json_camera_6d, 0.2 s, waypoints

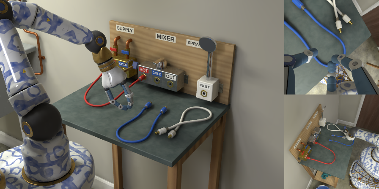R -53 38 1360, 41 86 31, -18 41 -90, 23, tips 0 -41 147, 7 4 147, -7 4 147. Base. Camera 763, -1 -89 -46
{"arm": {"position": [-0.053, 0.038, 1.360], "rotation": [0.895, -0.315, -0.317, -0.175, 0.406, -0.897], "gripper": 0.023, "thumb": [0.000, -0.041, 0.147], "index": [0.007, 0.004, 0.147], "middle": [-0.007, 0.004, 0.147]}, "base": [0.000, 0.000, 0.000]}

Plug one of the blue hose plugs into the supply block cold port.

{"arm": {"position": [-0.045, 0.030, 1.375], "rotation": [0.883, -0.421, -0.209, -0.021, 0.408, -0.913], "gripper": 0.022, "thumb": [0.000, -0.041, 0.147], "index": [0.007, 0.004, 0.146], "middle": [-0.007, 0.004, 0.146]}, "base": [0.000, 0.000, 0.000]}
